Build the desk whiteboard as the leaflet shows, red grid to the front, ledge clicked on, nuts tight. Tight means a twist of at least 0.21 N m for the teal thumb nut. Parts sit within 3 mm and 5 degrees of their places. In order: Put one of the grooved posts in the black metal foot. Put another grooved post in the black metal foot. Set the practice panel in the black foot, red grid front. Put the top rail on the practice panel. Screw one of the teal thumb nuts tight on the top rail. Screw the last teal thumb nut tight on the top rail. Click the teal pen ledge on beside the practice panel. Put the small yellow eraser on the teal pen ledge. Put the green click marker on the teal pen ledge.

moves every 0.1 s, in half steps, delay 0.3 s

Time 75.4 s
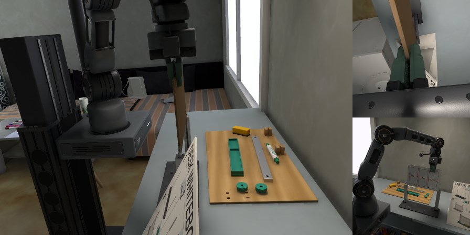C519 R498530393500600502600500491004e448470460

hold
hold
hold
R500518500
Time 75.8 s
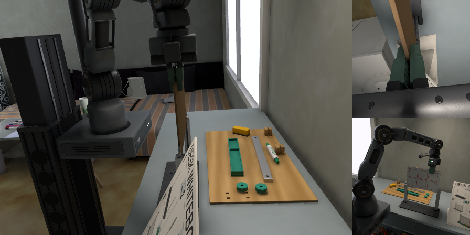C519 R498532394499600501600501492004e448470461

R501538502
R501552502500498500500
R499556503
R498564501
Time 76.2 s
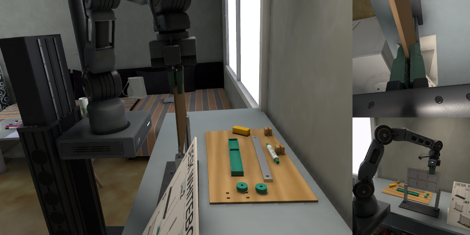C519 R498535394499600501600501492004e448470461

R500570500
R500572500
R500572500
R500566500
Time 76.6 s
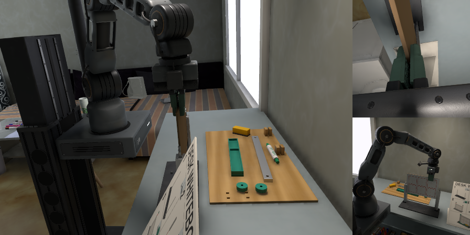C519 R498549394499600500600501492004e449471459

R500558500
R498542501
R498528501
R500520500
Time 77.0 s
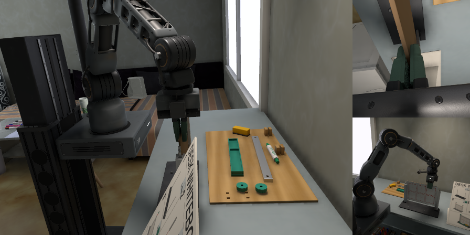C519 R498564394499600500600501492004e452473454

R501516502
R501508502
hold
hold
